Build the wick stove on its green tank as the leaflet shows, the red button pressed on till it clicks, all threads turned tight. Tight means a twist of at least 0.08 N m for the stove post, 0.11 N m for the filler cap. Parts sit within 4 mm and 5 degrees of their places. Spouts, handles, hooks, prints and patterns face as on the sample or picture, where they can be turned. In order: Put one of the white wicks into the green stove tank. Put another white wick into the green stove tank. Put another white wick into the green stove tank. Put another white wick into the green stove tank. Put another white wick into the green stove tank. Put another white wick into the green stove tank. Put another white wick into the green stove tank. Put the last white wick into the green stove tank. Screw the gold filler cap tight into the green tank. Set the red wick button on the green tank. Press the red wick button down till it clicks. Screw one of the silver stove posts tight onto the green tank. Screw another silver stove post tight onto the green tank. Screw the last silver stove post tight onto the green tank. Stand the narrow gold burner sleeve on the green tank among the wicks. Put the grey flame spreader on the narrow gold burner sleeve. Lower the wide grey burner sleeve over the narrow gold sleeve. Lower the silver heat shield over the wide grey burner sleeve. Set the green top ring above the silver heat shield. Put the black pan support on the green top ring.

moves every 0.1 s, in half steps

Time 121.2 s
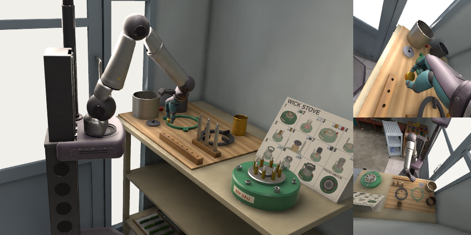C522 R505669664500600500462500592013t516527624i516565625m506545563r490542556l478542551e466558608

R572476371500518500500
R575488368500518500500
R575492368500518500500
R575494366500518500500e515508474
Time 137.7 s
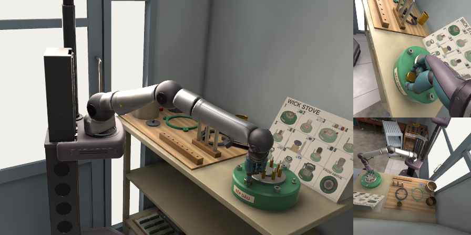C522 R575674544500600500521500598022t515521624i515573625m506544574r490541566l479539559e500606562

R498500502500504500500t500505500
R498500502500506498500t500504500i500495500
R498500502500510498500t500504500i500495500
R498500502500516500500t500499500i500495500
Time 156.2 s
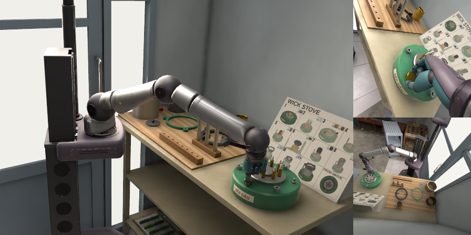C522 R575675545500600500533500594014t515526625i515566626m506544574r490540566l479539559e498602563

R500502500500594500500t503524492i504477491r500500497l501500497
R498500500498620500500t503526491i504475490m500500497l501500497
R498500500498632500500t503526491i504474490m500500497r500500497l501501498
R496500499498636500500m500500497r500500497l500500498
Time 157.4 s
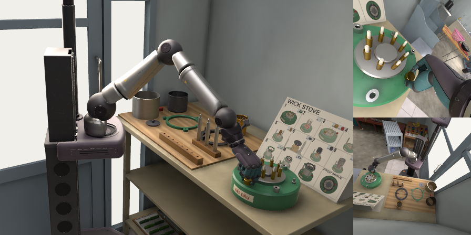C522 R574675544501600502575501433012t520527624i515564625m506544564r490541557l478541552e498581614

R498500500495628503500t498525491i504476491r499501499
R498500500495620503500
R498500500495598503500
R496500499497574504500r500502499
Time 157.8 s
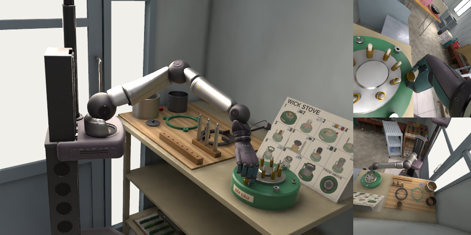C522 R574675544501600501515500401013t517526624i515564625m506545563r490542556l478542551e509605636

R496500499497556504500
R496500499499550504500
R496500499500546502500
R496500499500540502500e518538481
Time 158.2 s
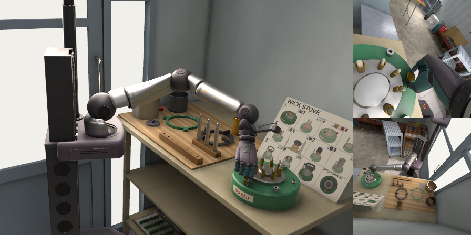C522 R574675544501600500487500401013t514526624i515564625m506545563r490543556l478542551e512614635

hold
hold
hold
R496500501502502502500
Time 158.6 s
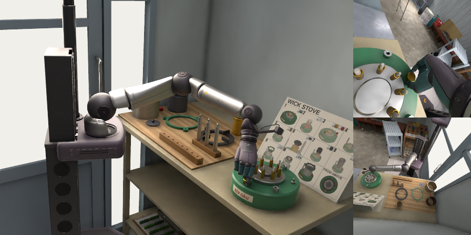C522 R574675544501600500479500402013t513526624i515564625m506545563r490543556l478542551e514617634

hold
Rt506526491
hold
Rt505521494i503481494
R498500500500496500500t502508498i501492498
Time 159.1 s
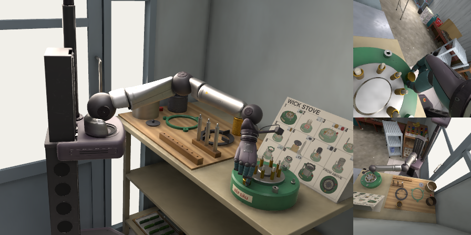C522 R574675544500600500479500402013t513526624i515565625m506545563r490543556l478542551e514617634

R498500500500492500500t500499500i500501500
R498498500500482500500t500497500i500503500
R500498500500470500500t500496500i500505500
R500494500500436500500t501495500i500507500m500499505r500499502l500499503
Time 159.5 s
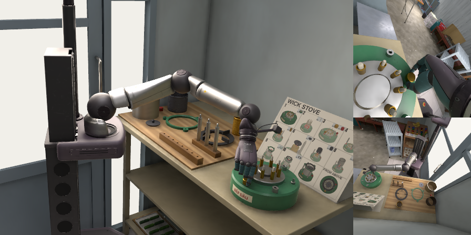C522 R574674544500600500487500401018t513523624i515568625m506545563r490543556l478542551e513615635

R500494498500400500500t502496500i500505500m500498507r500498506
R498492498500378500500t502498500m500498508r500498504l501498506e445358469
R498496500500374500500t501500500m500500506r500497504
R498498500498376498500m500501504r500499505l500500503
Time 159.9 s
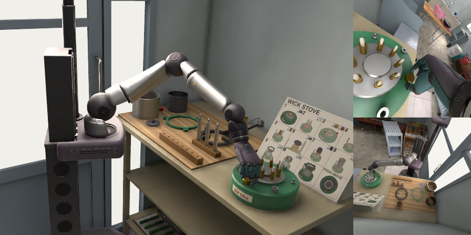C522 R574674544499600502543502410023t514520624i515573625m506543571r490541561l479539556e506596631

R500500502498378498500m500500502l500500502
R500496502499378496500m500500502l500500502
R502492502499376496500r500500502e418420301
R504488503499372496500r500500501
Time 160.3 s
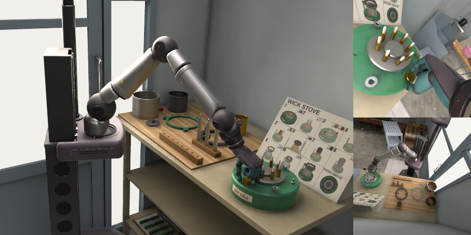C522 R574675544498600501589502455023t514520624i515573625m507543574r490540565l478539559e494576603

R504488503499364496500
R504490503501356494500
R500494500503348496500
R500498502505344497500e530590386
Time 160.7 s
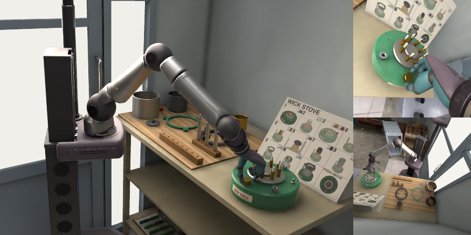C522 R575673544499600499592501539021t514520624i515569625m507543574r490540566l478539559e489578579

R497502504504344499500
R493512503504348499500i500505501
R491516502504362501500
R489516502502402500500i500507501
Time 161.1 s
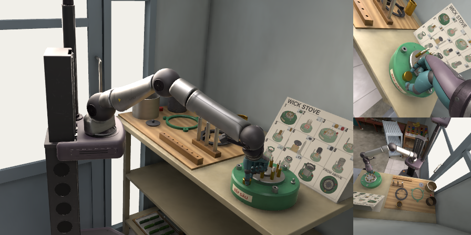C522 R575674544501600500536500593021t514520624i515570625m507543574r490540566l478539559e497596565

Ri500507501
hold
Ri500503500
Ri500498499
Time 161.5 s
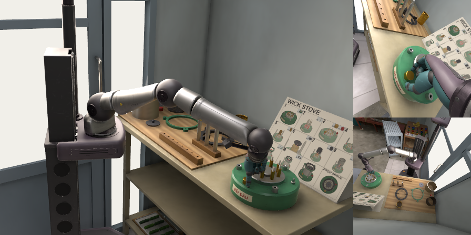C522 R575675544501600500521500598025t514520624i515576626m507543574r490540566l478539559e500605563

hold
R495502503i500497500
R491500506
R489500506
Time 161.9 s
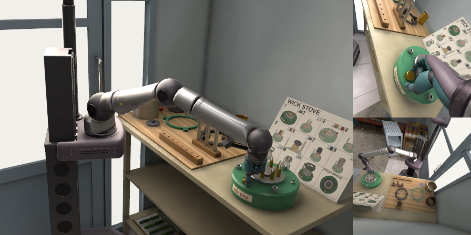C522 R574675545500600500522500598023t514520624i515573625m507543574r490540566l478539559e500605563

hold
hold
R498500502
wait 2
Rt501504500i500495500
R498500502500504500500
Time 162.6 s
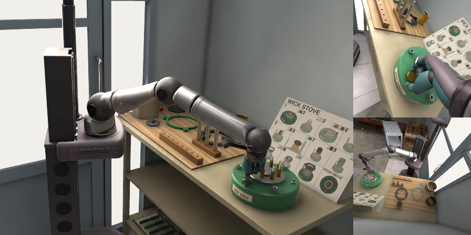C522 R574675545500600500522500598020t515522624i515571626m507543574r490540566l478539559e500603564

R498500502500506500500i500494500
R498500502500512500500t500504500i500494500
R498500502500518500500i500494500
R498500502500530500500t500504500i500499499
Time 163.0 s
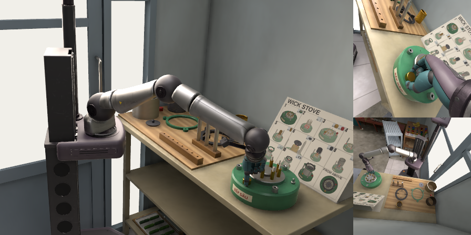C522 R574675545500600501527499596016t515525624i515567626m507543574r490540566l478539559e499602564

R500502502500562500500t501508498i501490497m500500499r500500499
R500502500500598500500t502517496i503481494m500500497r500500497l501500498e456402540
R500500500500626500500t503524492i504474491
R498500500498636500500t504524492m500500497r500500497l501501497
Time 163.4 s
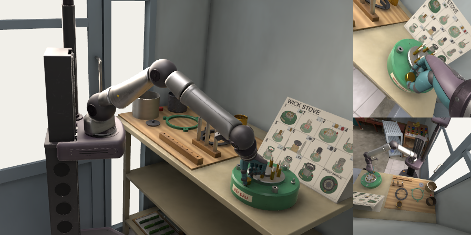C522 R574675545500600501565500576013t511526624i517563625m507543572r490540564l479539558e493589568

R496500497498622500500t507526491m500500497r500500497
R494500497498602500500t511526491m500500497l500500498
R495500495498584500500t514526492m500500497r500500497l500500498
R497500495498572500500
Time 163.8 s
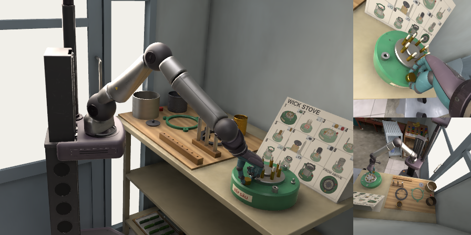C522 R574675546500600501598500521011t504527623i519562625m507544568r490540560l479540555e488577578

R498500500500490500500t519525492m500500497r500501497l500501498
hold
Rt521525492m500500497r500501498l500501498
hold
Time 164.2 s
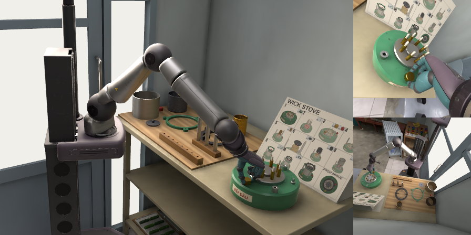C522 R574675544500600501596500529011t511527624i518564625m507544565r490541558l478541553e488578577

hold
Rt511519495i501482494m500501499r500501499l500500499
R495496507t504507499i500494498m500501500r500501500
R495484507t500499500i500501500m500500501r500500501l500500501
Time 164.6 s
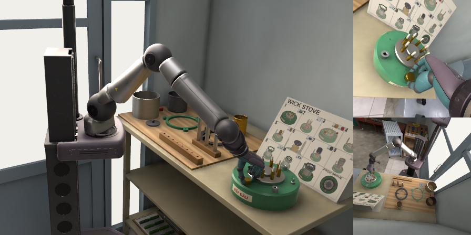C522 R574675545500600501595500530013t509527624i517565626m507544564r490542557l478541552e488578577

R497470507t501497500i501503500r500499501l500500501
R499464506t501495500i501504500
R499466504t503494500i499506500m500499504r500499503l501498502
Rt503496501m500500506r500498503l500499503
